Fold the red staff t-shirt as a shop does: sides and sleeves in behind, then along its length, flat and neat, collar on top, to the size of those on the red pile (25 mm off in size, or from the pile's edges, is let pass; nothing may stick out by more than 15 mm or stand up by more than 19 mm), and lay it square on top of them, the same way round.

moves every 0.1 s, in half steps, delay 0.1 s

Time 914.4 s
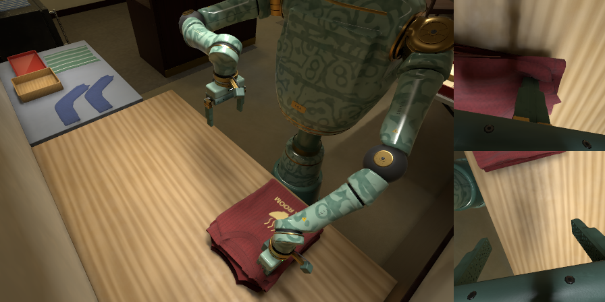C547 R502640417500600500422500437110e474593482 L534719321483597485424477439000e596621351

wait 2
L500502500
hold
L499504502
hold
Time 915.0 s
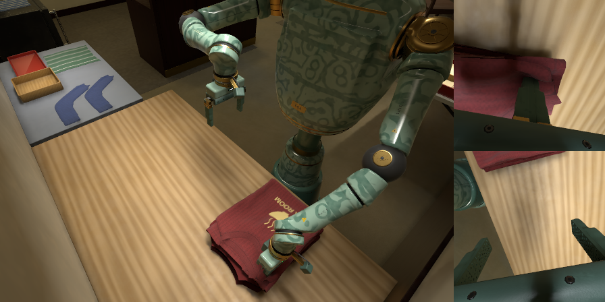C547 R502640417500600500422500437110e474593482 L534719321483597486424477439000e596621352

L500502500
hold
L499502502
L496502505
L496502507
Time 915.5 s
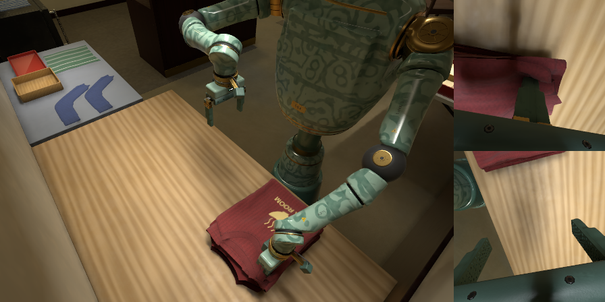C547 R502640417500600500422500437110e474593482 L534719321483597485424477439000e596621352

L493502508
L493502508
L493502510
L493502510
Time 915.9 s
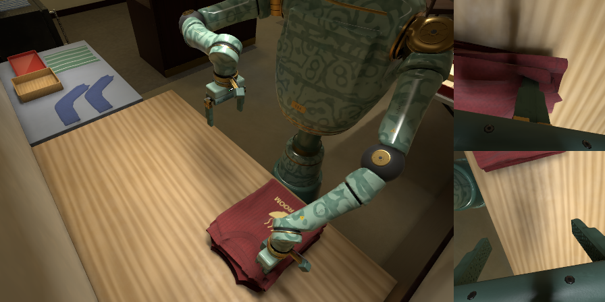C547 R502640417500600500422500437110e474593482 L533719322483597485424477439000e595621352

L493502510
L495502509
hold
hold
